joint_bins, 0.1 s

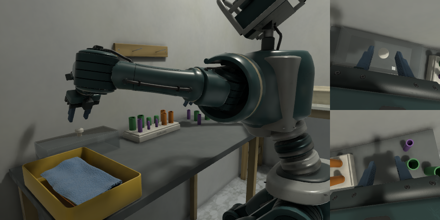R joints 87 60 -85 105 -116 69 48, 567 -286 118, 57 0 -82, 2 -100 1, 45. L joints 114 65 -112 96 -99 59 35, 581 376 157, 57 1 -82, 1 -100 0, 50. Torso joints 286. Base. Camera -237 741 345, 68 -70 -20, -72 -69 -2

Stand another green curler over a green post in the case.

126 133 128 127 129 124 123 105 128 128 128 128 128 128 128 117 128 128 128 128
